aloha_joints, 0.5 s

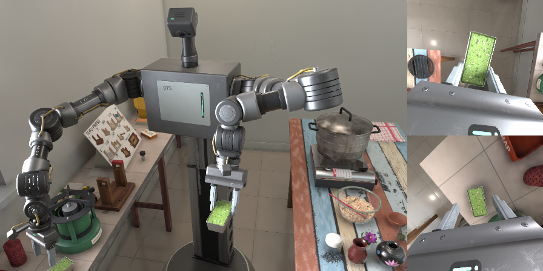R joints 83 29 -114 64 -56 -2 -40, 646 -332 917, 17 -3 -98, -21 -98 0, 76. L joints 119 41 -114 133 -72 -9 -1, 488 271 1163, 38 0 -93, 0 -100 0, 51. Torso joints 874. Base. Camera 1191 509 1794, -82 -34 -46, -36 93 -4
[2.074, 0.723, -1.995, 2.318, -1.259, -0.166, -0.020, 0.47, 1.443, 0.505, -1.987, 1.121, -0.976, -0.034, -0.690, 0.69, 0.874, 0.000, 0.000, 0.000]

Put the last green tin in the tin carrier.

[2.075, 0.723, -1.994, 2.320, -1.259, -0.166, -0.018, 0.43, 1.421, 0.494, -1.989, 1.091, -0.958, -0.032, -0.700, 0.69, 0.875, 0.000, 0.000, 0.000]
